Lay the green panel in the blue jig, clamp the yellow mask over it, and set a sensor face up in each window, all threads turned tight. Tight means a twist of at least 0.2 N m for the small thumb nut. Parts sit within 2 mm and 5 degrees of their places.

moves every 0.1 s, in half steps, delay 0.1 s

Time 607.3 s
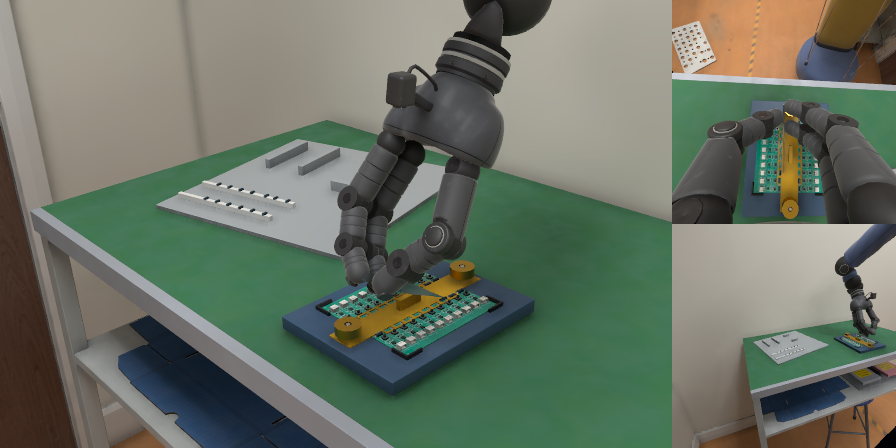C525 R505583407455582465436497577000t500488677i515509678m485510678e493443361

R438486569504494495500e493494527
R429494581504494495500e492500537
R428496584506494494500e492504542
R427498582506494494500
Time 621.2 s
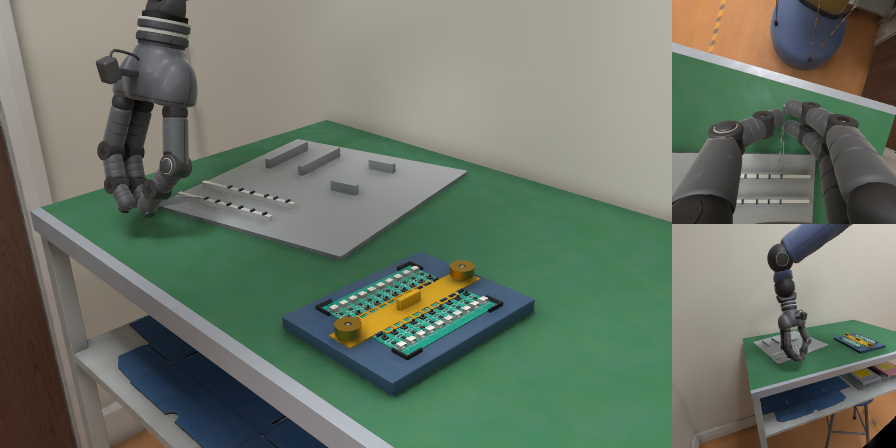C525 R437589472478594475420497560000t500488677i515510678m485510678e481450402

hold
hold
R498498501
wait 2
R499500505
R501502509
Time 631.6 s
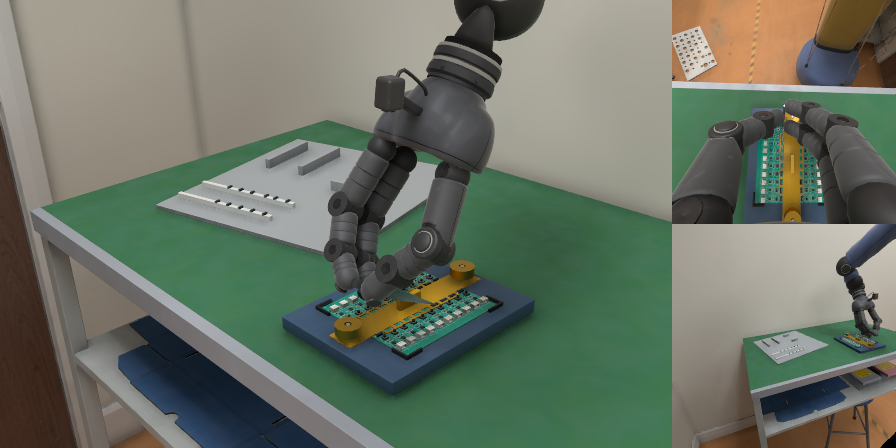C525 R503584404454582464437499578000t500489677i515509678m485510678e494445358

Ri500496498
hold
Rt500504498
hold
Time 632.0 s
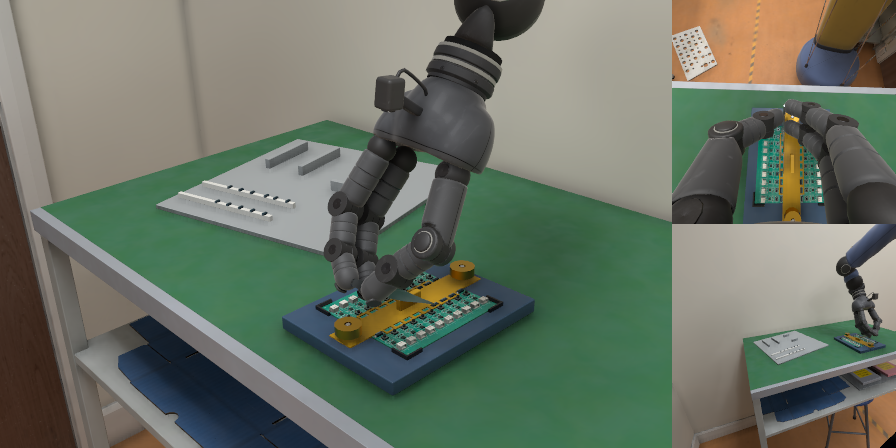C525 R503584404454582464437499578000t500489677i515510678m485510678e494445358

Rm500497498
R496494500i500496499m500497499
R495490503
R487478514i500497499e495490512
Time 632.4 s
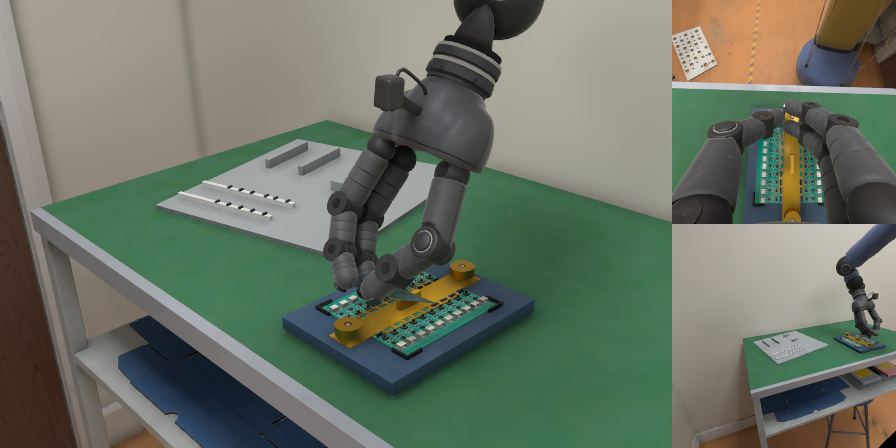C525 R503583404454582464437499578000t500489676i515510678m485511678e494444358

R475468529502498499500t500503499e493482516
R459472552504496495500e493484520
R443484568506494494500
R435494580506492494500
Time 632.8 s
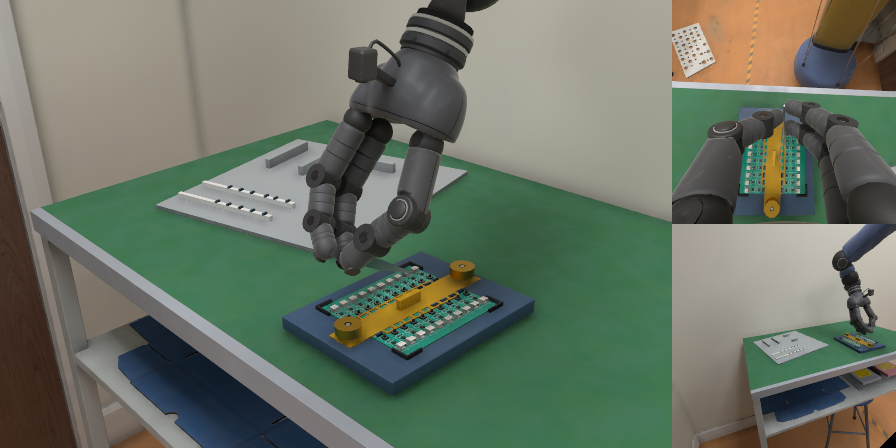C525 R497579412457583465435498576000t500488677i515510678m485510678e493440360

R435498582506492494500
R434498585506494494500m500497499e491506547
R435496582506494494500e490504546
R433496583508494493500e489506548
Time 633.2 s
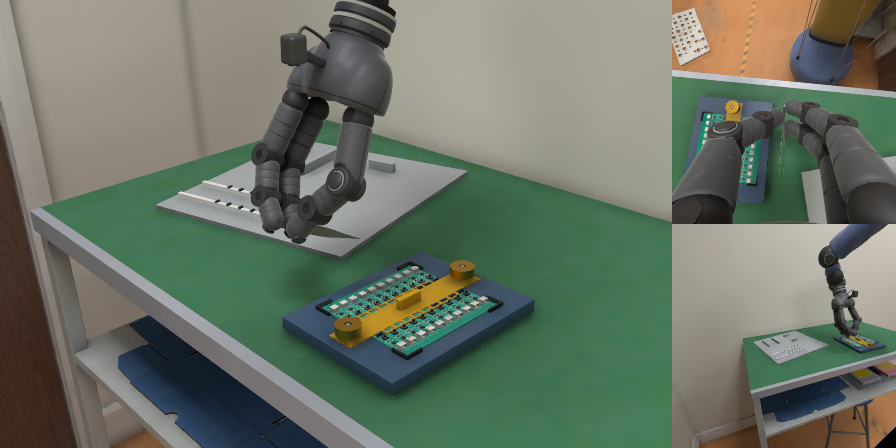C525 R482579431463587466431499572000t500488677i515509678m485511678e491440370

R435496582508494493500e489508548
R435496582509492495500e486508552
R435498582509492495500e484508556
R435498582508494493500
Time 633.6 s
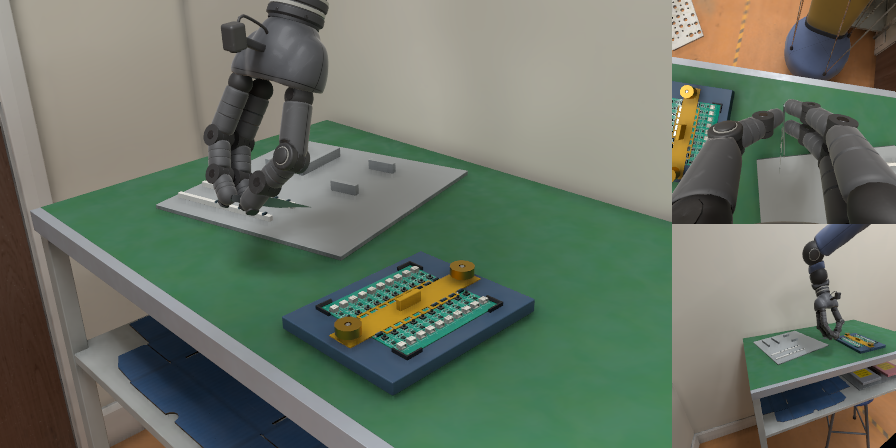C525 R471578446468589468427498568000t500488677i515509678m485511678e488441378

R433496583508494493500
R433496583507494496500
R435498582507492496500e475508564
R435500582509492495500e471508566
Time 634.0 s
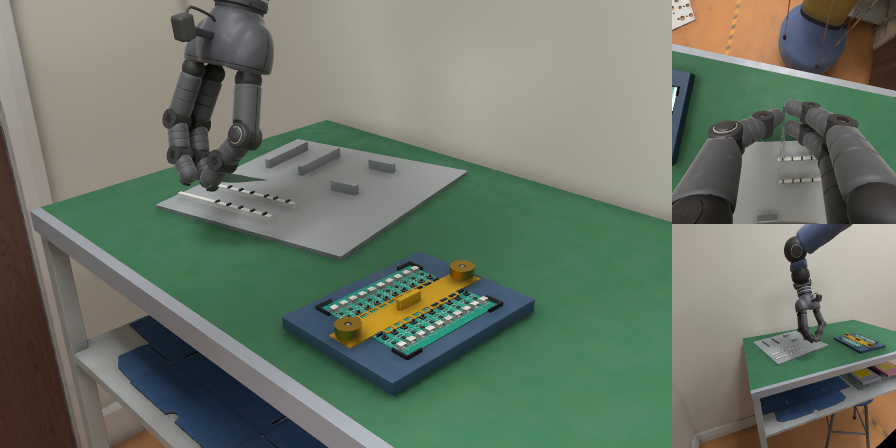C525 R457578464473592471424498565000t500488677i515509678m485511678e484442390

R435502580509492495500e470508564
R444522567509494495500
R460540554507496496500
R478550529503498498500
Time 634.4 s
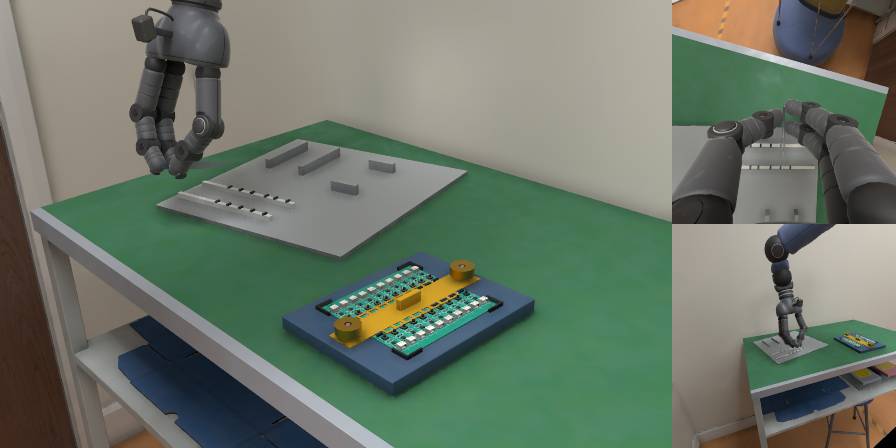C525 R446582479478594475420498561000t500488677i515509678m485511678e478444404

R490544511
R496526500502500499500
R497508499
hold
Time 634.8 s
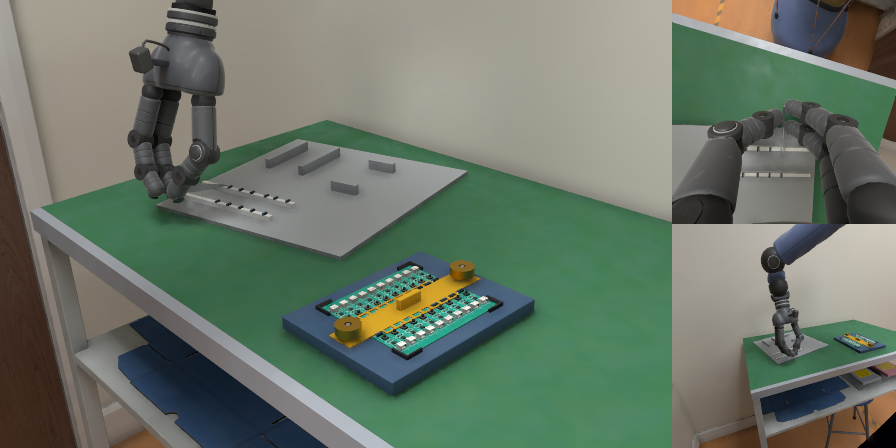C525 R444590482479595475420498560000t500488677i515509678m485511678e477451408

hold
hold
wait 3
R499500503
R501504506
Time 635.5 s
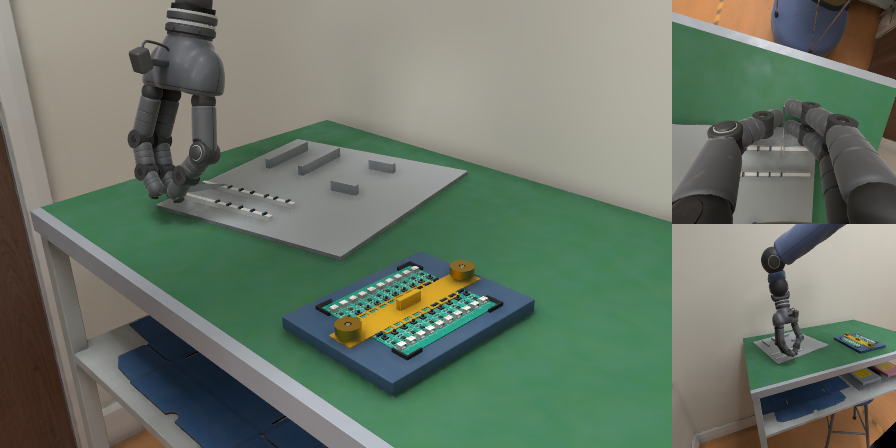C525 R444589482479595476420498560000t500488677i515509678m485511678e477451408

R501506506
hold
R498502501
R498502501
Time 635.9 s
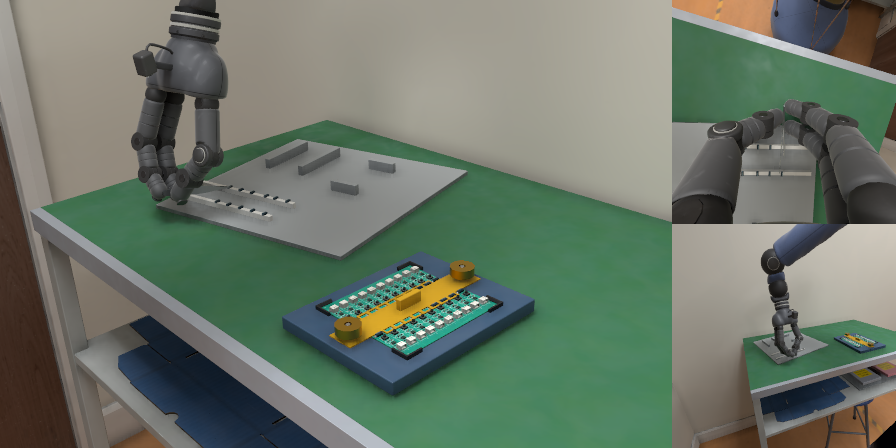C525 R445591483479595475420498560000t500488677i515509678m485511678e477452409

hold
hold
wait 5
Rt500507497i500495498m500494497
Rt500511495i500491496m500491496
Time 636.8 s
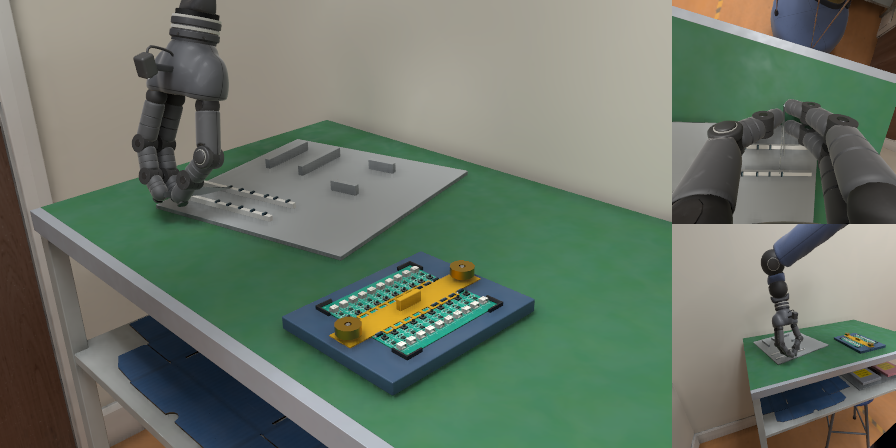C525 R445591483479595476420498560000t500488677i515509678m485511678e477452409

Rt500514494i500489495m500489495
Rt500513494
hold
hold
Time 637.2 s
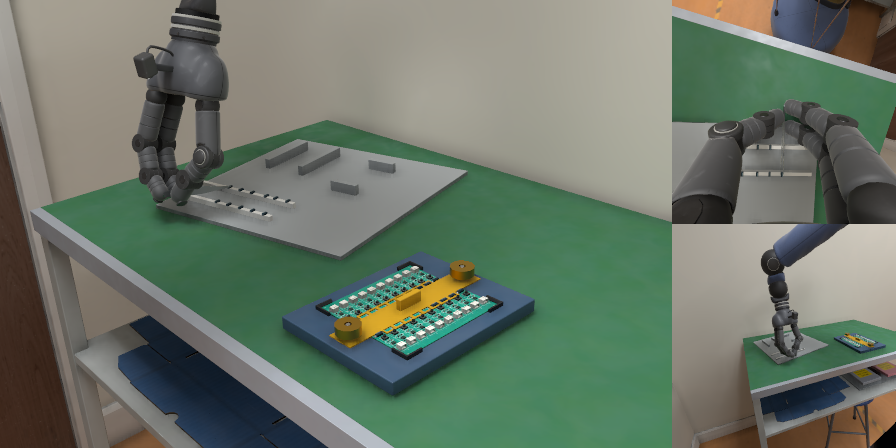C525 R445591483479595476420498560000t500490676i515509678m485510678e477452409

hold
R498496501
R498492501
R497486499
R497466499
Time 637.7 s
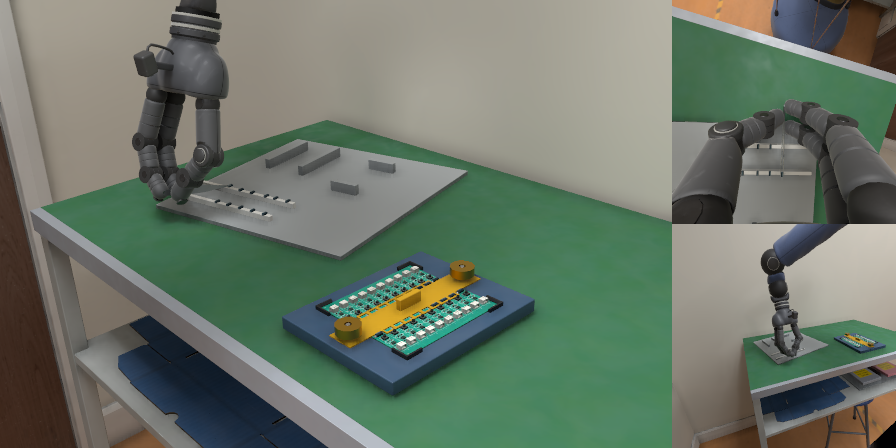C525 R445590483479595476420498560000t500490676i515509678m485510678e477452409

R500446496e498464489
R516432477498504501500e506454471
R533436453495506503500e517460453
R549458430491508505500e526476441
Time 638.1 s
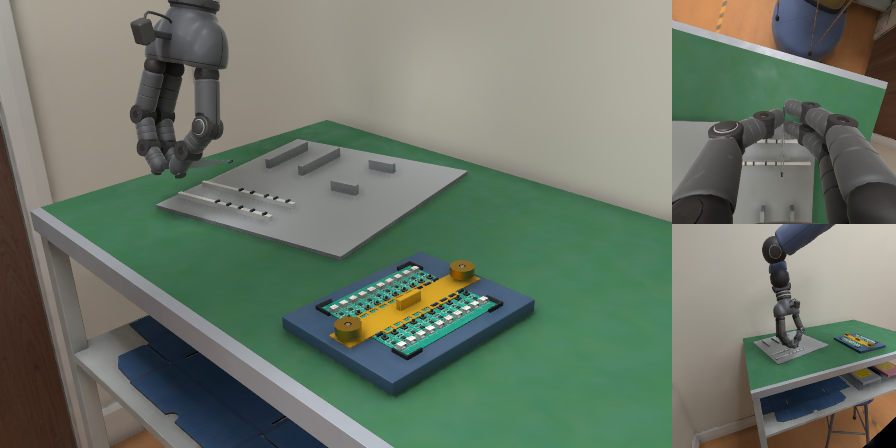C525 R447580479478594475421498561000t500490676i515509678m485510678e477445405

R560484416491510508500e530492436
R562498413491510508500e530500436
R562498413491510505500e528502437
R560498412491510505500e525502439
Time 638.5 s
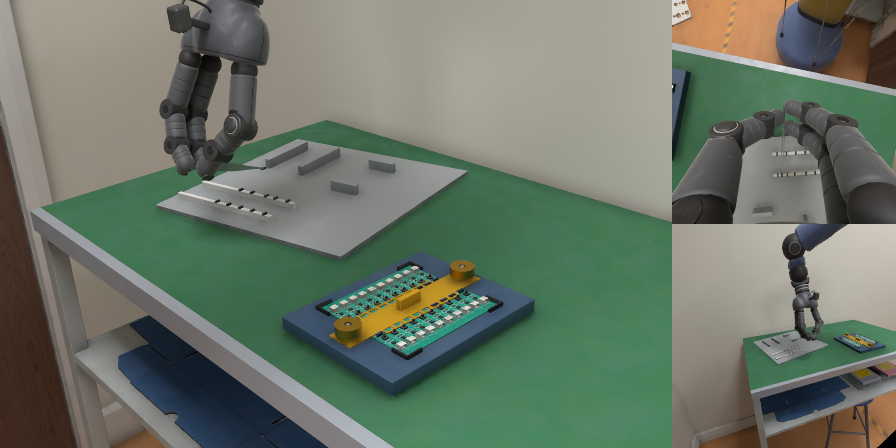C525 R460576462472592472425497566000t500490676i515509678m485510678e484441391

R560498412492510507500e523502440
R562498413492510507500e520500442
R562498413491510505500
R561498411491510505500
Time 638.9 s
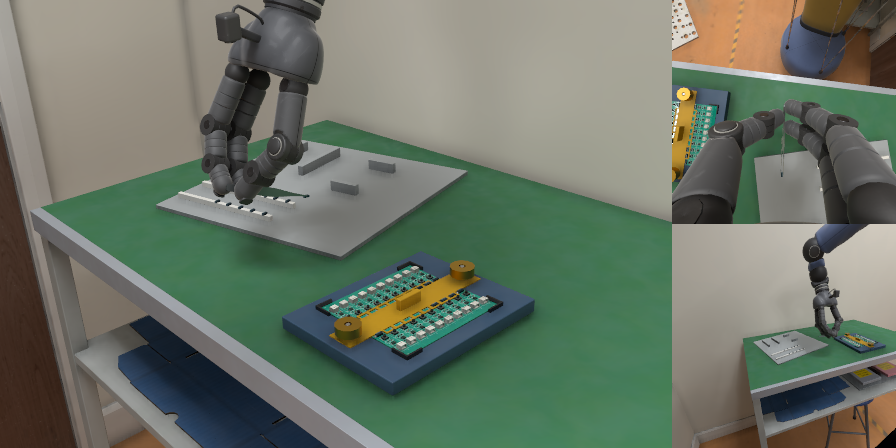C525 R473576443465589470431497572000t500490676i515509678m485510678e489440376

R562498413492510507500
R562496413492510507500e511502459
R562498413492510507500e507500468
R558502417492508507500
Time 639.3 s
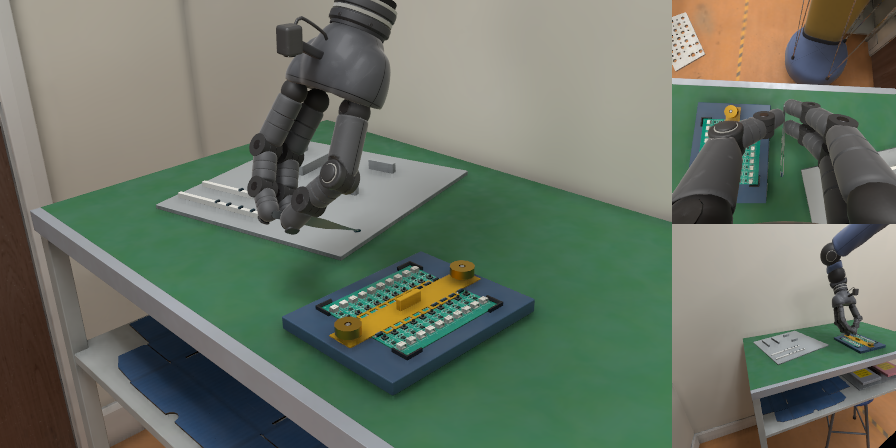C525 R488576422458585468437498578000t500490676i515509678m485510678e492440362

R552510426493508504500
R535522449495506503500
R518530471497502502500
R504522491
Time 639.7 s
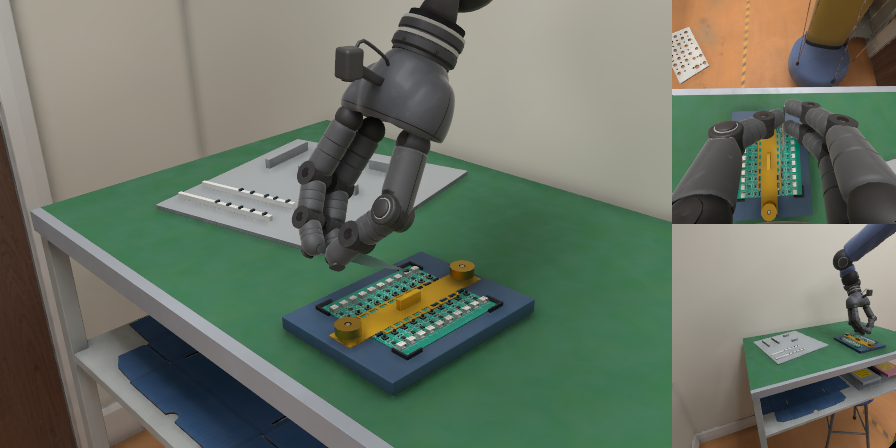C525 R496580411453582468441498581000t500490676i515509678m485510678e494442357

hold
hold
hold
hold
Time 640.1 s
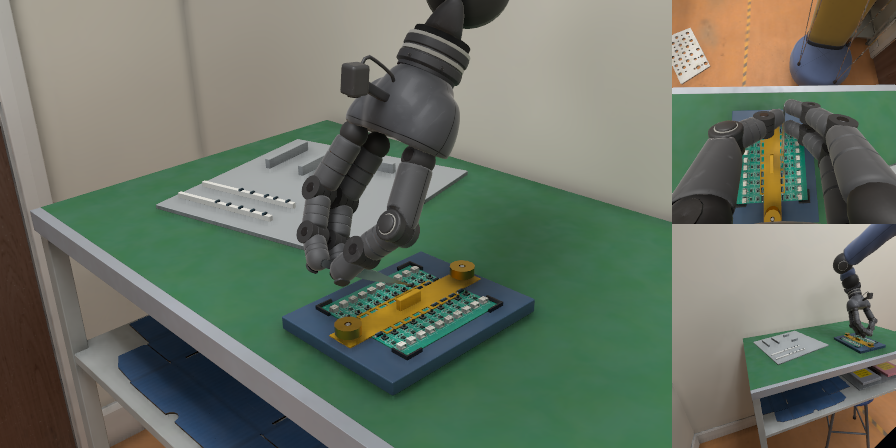C525 R497582410454582467441499580000t500490676i515509678m485510678e494444358

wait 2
R497500502
R496504500
R496504500
R497504499
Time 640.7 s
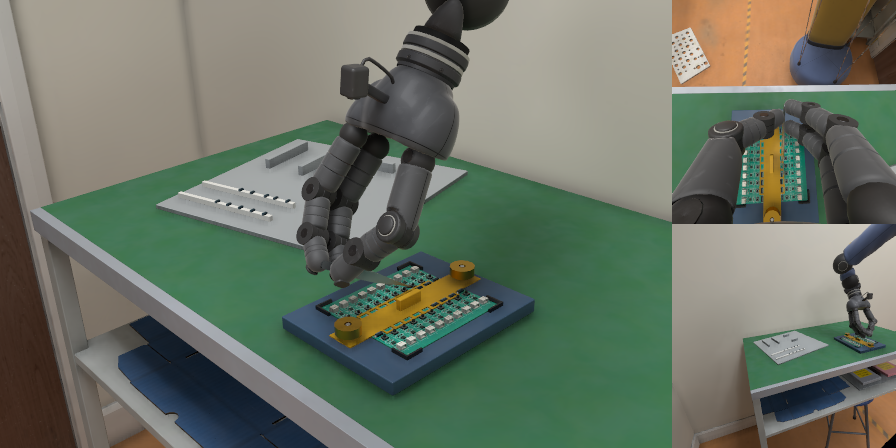C525 R497583410454582467441499580000t500490676i515509678m485510678e494445358

hold
hold
R499496503
hold
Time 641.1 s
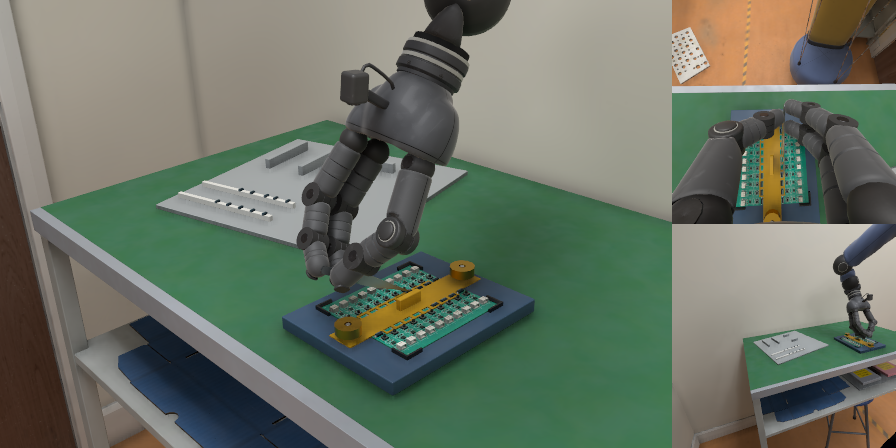C525 R497584410454582467441499580000t500490676i515509678m485510678e494445358

R499498503
hold
hold
hold
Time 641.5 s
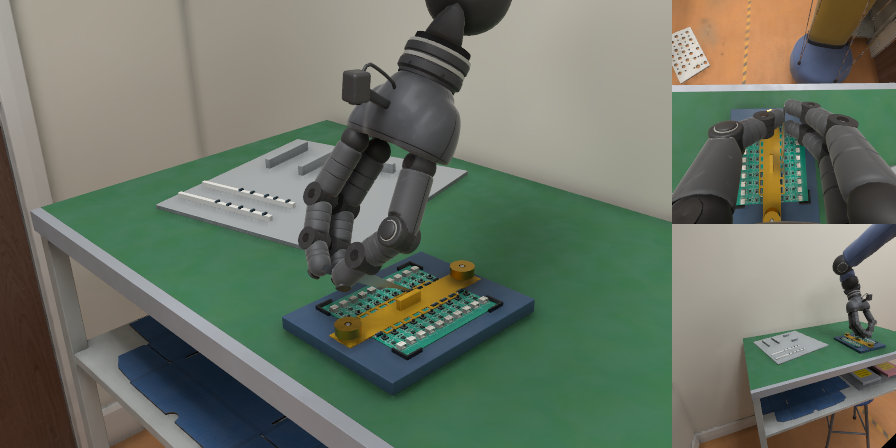C525 R497584411454582467440499580000t500490676i515509678m485510678e494445358

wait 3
Rt500510496i500491496m500492497
Rt500508497i500492497m500493498
Rt500506497i500493497m500494498
Rt500506498i500494498
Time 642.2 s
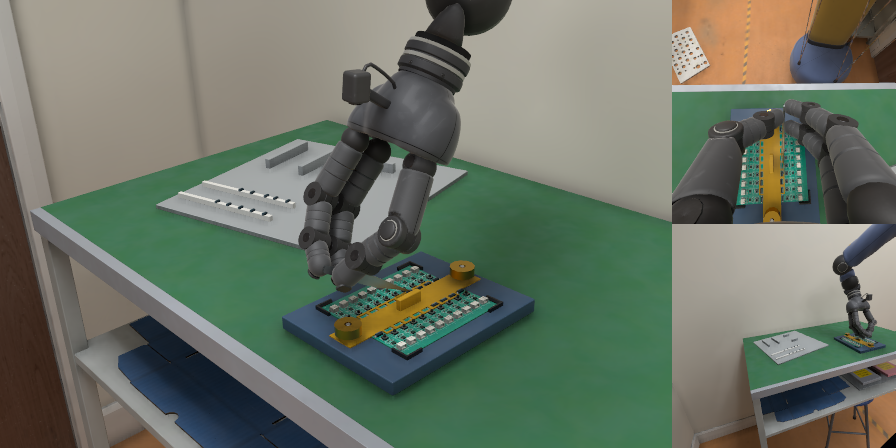C525 R497584411454582467441499580000t500489676i515509678m485510678e494445358

Rt500505498i500495498m500495498
hold
Rt500505498m500496498
Ri500496498
hold
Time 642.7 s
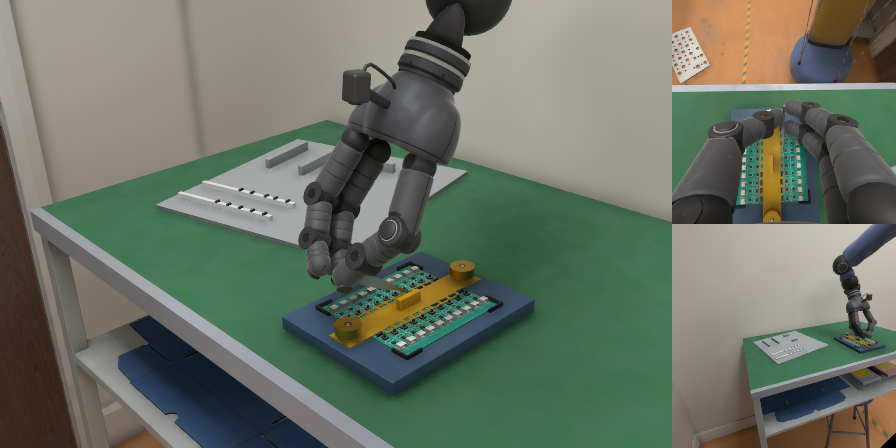C525 R497584411454582467441499580000t500489677i515509678m485510678e494445358

hold
R496494500t500504499m500496499
R495488503i500496499
R485476514502498499500m500497499
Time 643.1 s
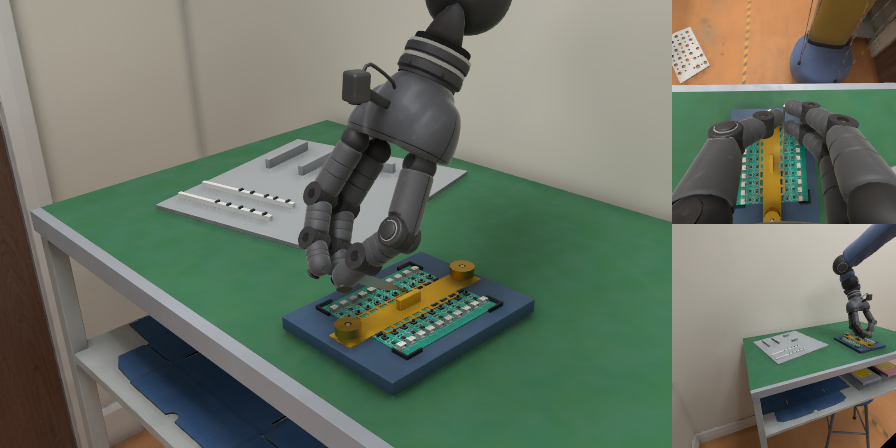C525 R497583411454582467441499580000t500489677i515509678m485510678e494445358

R471468529503496498500t500504498i500497499
R449474551504494495500e493484520
R433486567505492493500t500503498e491488533
R423494578505490493500
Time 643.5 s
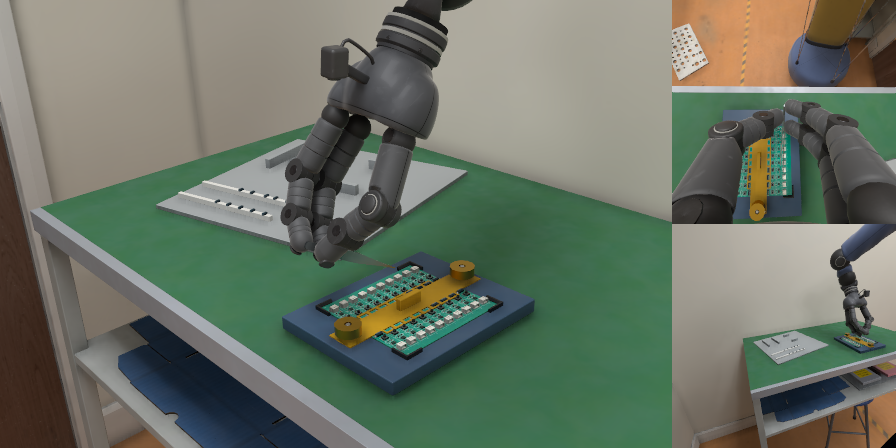C525 R492579416456584468438498579000t500489677i515510678m485510678e493442359

R422496580508490493500
R422496580508488493500
R423496578509488492500
R421498579509490492500e486502552
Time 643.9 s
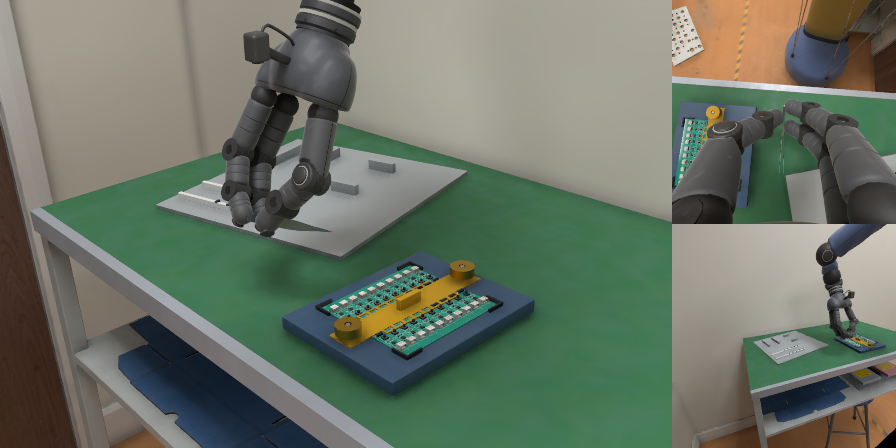C525 R474578435465588468431499573000t500488676i515509678m485510678e491442370

R421498579509490492500
R422496580508490493500
R422496580510490494500
R421498579510490494500e480506560
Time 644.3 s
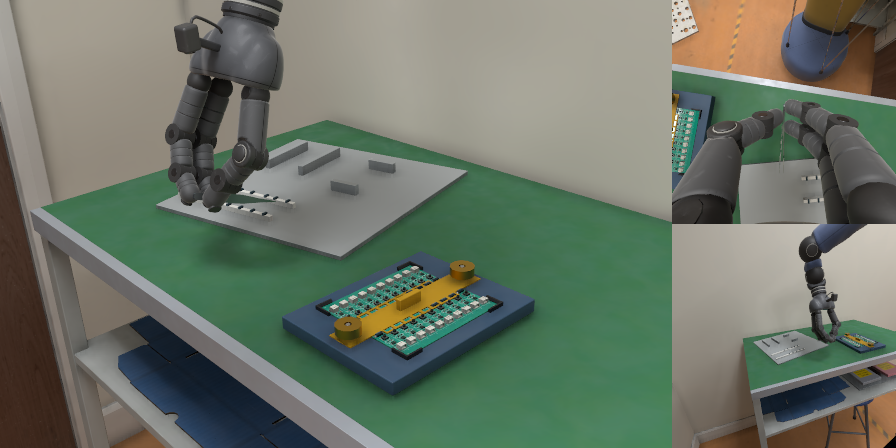C525 R460578450471591470426499568000t500488676i515509678m485510678e488441380

R423502575510488494500e476506565
R433520567509488495500e477518564
R446540555509492495500e485536553
R470550532505496497500e492540537
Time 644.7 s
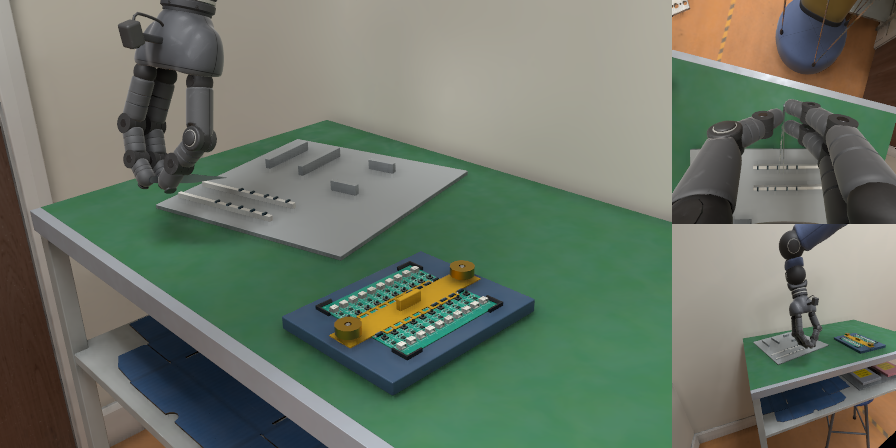C525 R444581467478594474420498561000t500488676i515509678m485510678e482445396

R488546512e499536519
R496528500
hold
R497498499502500499500
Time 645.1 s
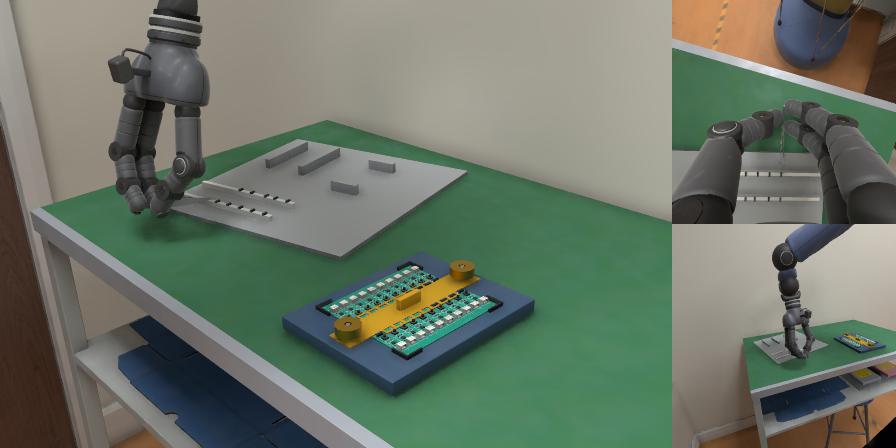C525 R441589470479595475420498560000t500488676i515509678m485510678e482449399

hold
hold
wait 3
R499500503
R500502504
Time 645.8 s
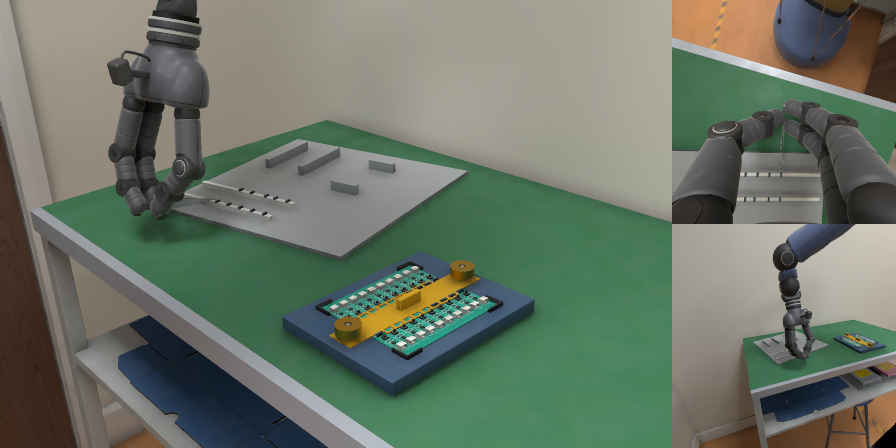C525 R441589469479595476420497560000t500488676i515509678m485510678e482449398

R500504504
R500502504
R499502503
R498502501
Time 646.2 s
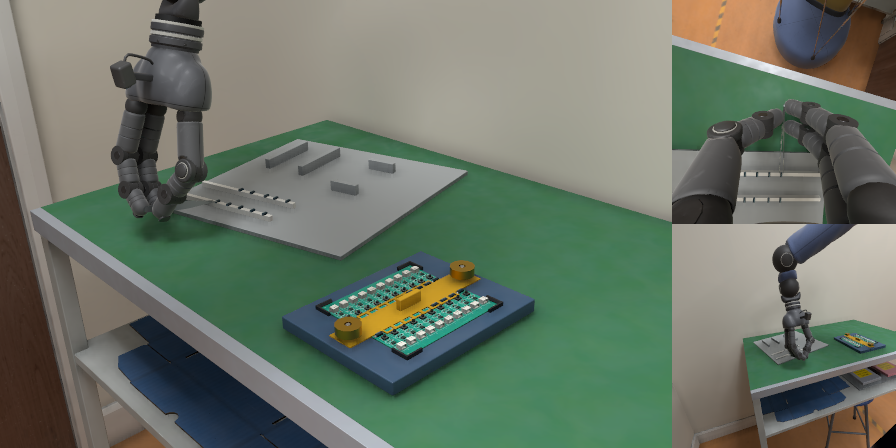C525 R442590470479595476420497560000t500488676i515509678m485510678e482450399

R498502501
hold
hold
hold
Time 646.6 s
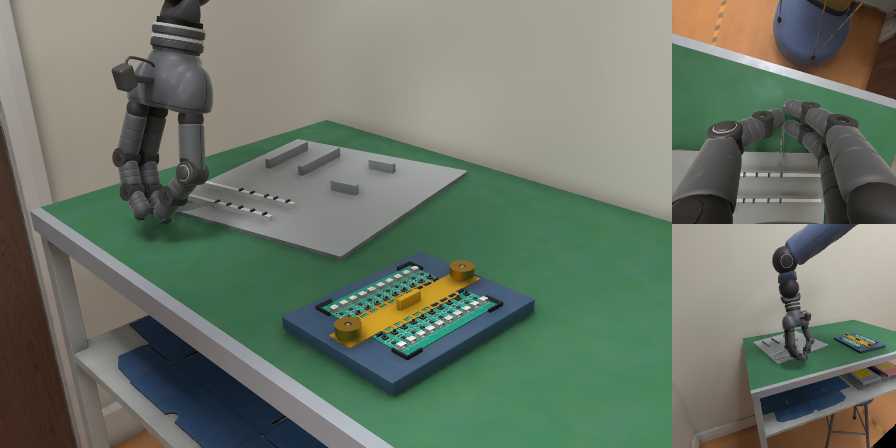C525 R442591470479595476420497560000t500488676i515509678m485510678e482451399

hold
hold
hold
hold
R498500501
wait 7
R497494502
R498492504
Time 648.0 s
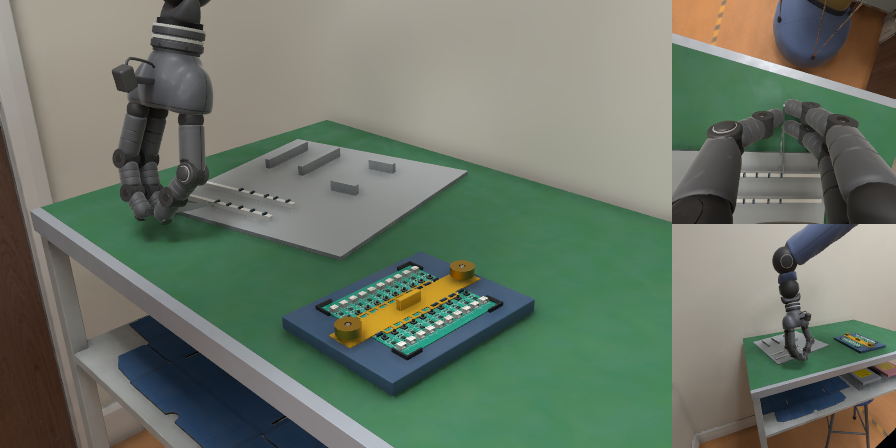C525 R442591470479595476420497560000t500488676i515509678m485510678e482451399

R499492503
R499492503
R499496503
R498500501
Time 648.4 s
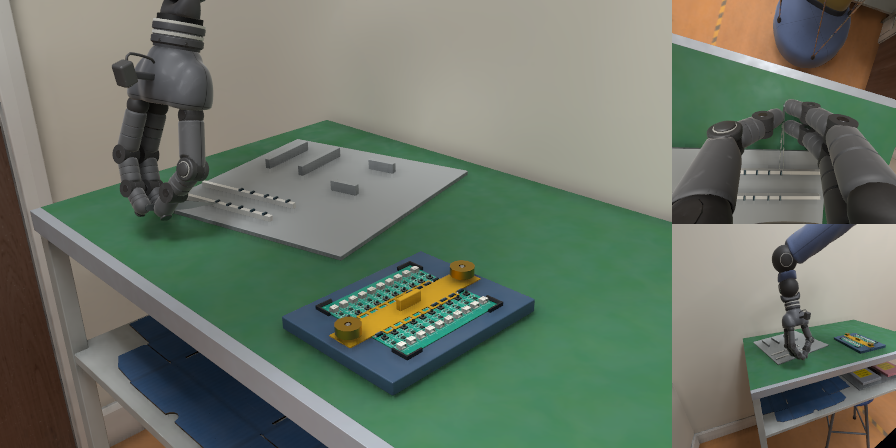C525 R442590471479595476420497560000t500488676i515509678m485510678e482450399

R498504501
R498506501
hold
R498500501
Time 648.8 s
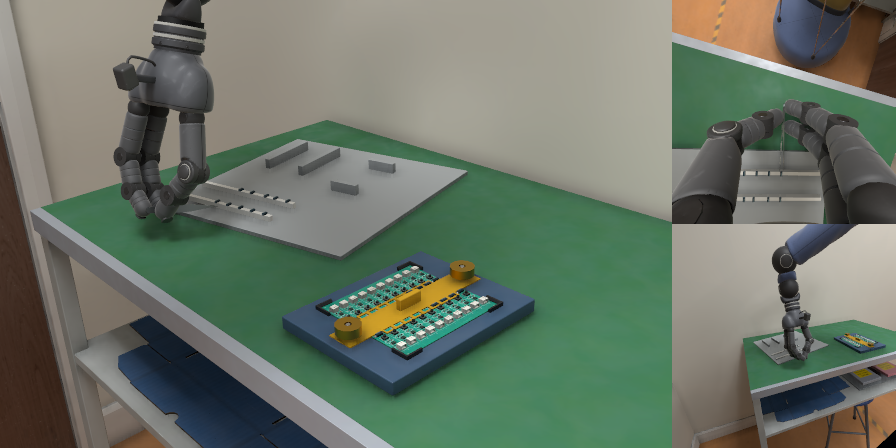C525 R442591471479595476420497560000t500488676i515509678m485510678e482451400

hold
hold
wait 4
R497500499
hold
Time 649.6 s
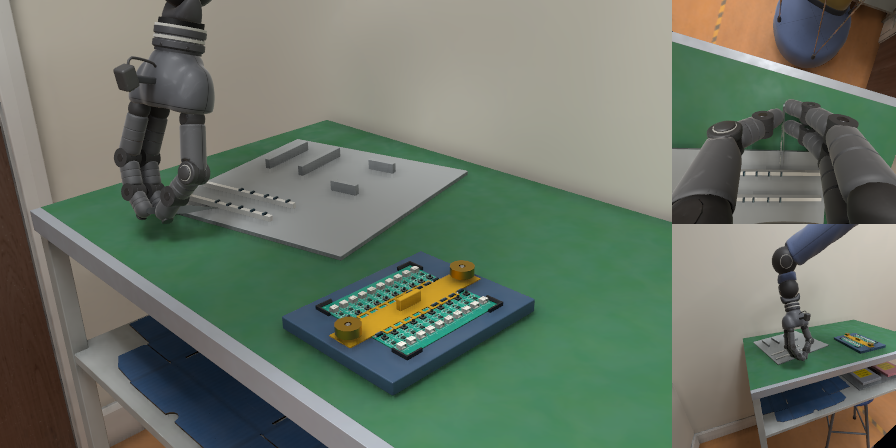C525 R442591471479595476420497560000t500488676i515509678m485510678e482451400

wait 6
R498498501
R498500501
hold
hold
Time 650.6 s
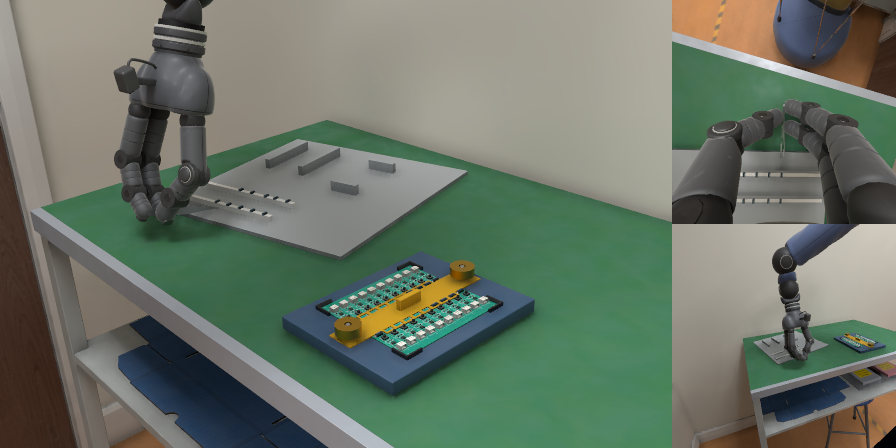C525 R442592471479595476420497560000t500488676i515509678m485510678e482451400

hold
R498498501
hold
Rt500503499i500498500m500496498
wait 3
R498500501
hold
hold
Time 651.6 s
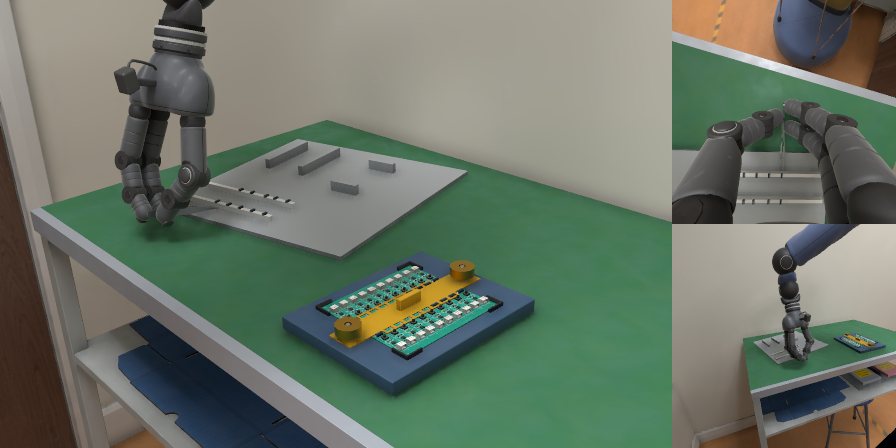C525 R442592471479595476420497560000t500488677i515509679m485510678e482452400

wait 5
Rt500507498i500496498m500494498
Rt500512495i500492496m500490496
Rt500514493i500490495m500488494
Rm500488495
Rt500513494i500490496m500488495
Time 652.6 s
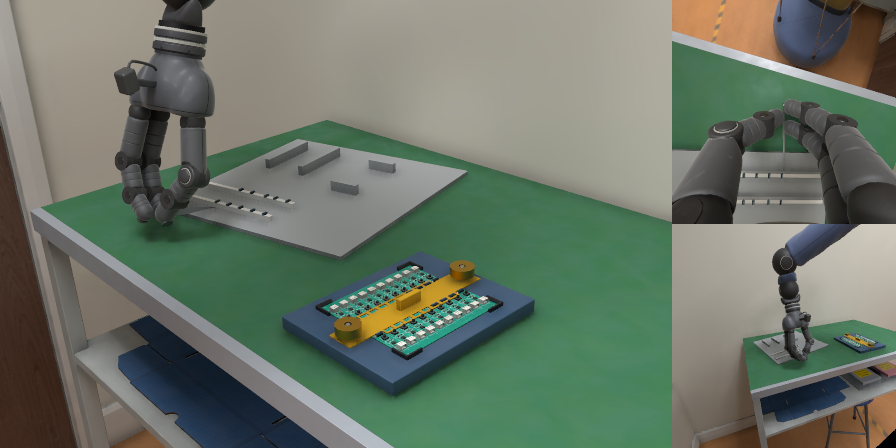C525 R442592471479595476420497560000t500490676i515508678m485509678e482452400

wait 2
R498496501
R498492501
R498486501
R500466500
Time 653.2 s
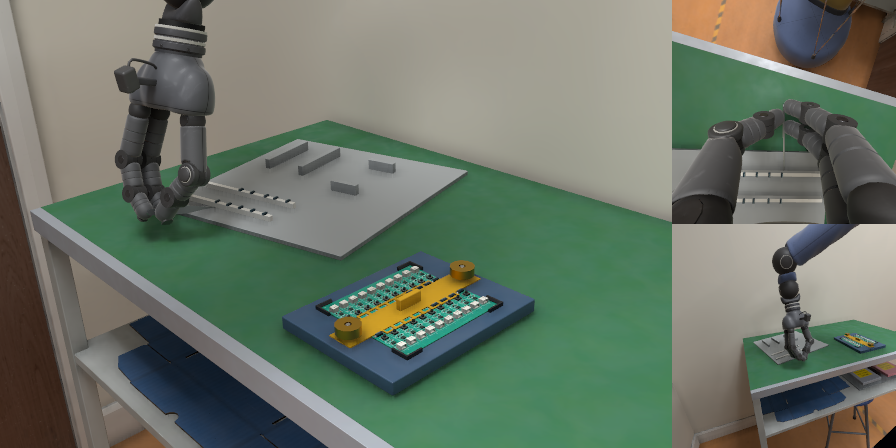C525 R442592471479595476420497560000t500490676i515508678m485509678e482451400

R504444495e497462488
R518432476498502501500
R536438451495506503500
R555460431491508505500
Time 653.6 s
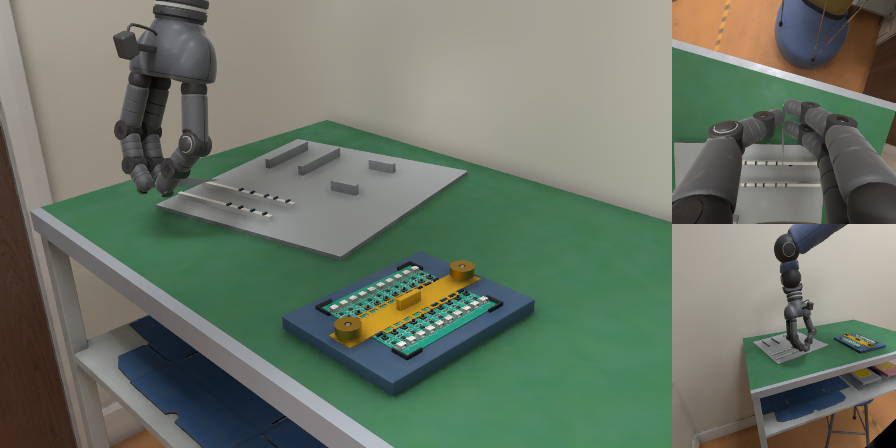C525 R445581467479595476420497560000t500490676i515509678m485509678e482444396

R566484422492508507500e522490439
R570498417492508507500e522496439
R569500416492508507500e520498440
R569498416491510505500
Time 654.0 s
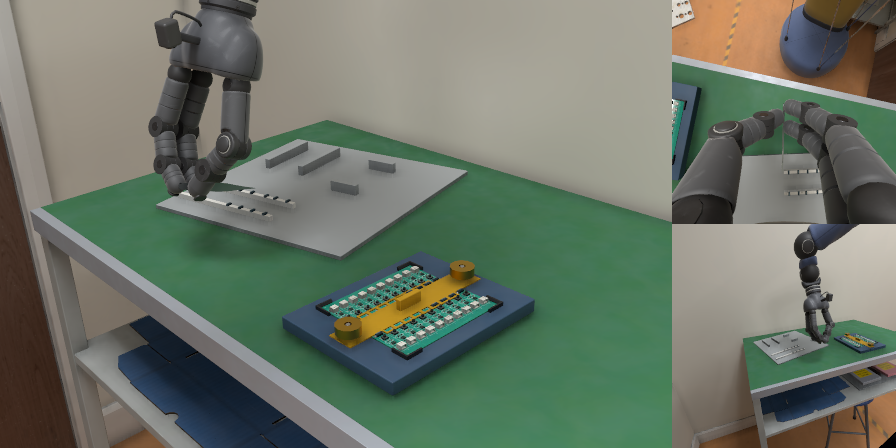C525 R459578451473592473424497565000t500490676i515509678m485509678e487440381

R567498417491510505500
R567496417491508505500
R568498414492508507500e510500454
R569498416492508507500e508496458
